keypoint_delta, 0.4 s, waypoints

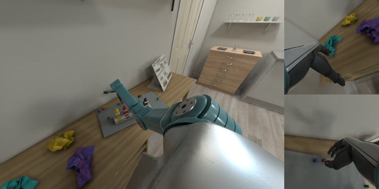R -176 523 615, 1 100 0, -2 0 100, 23, tips 15 28 124, 24 66 125, 6 65 125. L -352 456 -90, 5 100 -3, 86 -6 -50, 96, tips 15 12 123, 21 -106 124, 4 -106 125. Base. Head -60 38. Camera 1370, 0 61 79, 100 0 0

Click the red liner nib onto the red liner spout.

R500526501t500501500i500499500m500499500 L500500500499499500499499500 B500499500 E501500
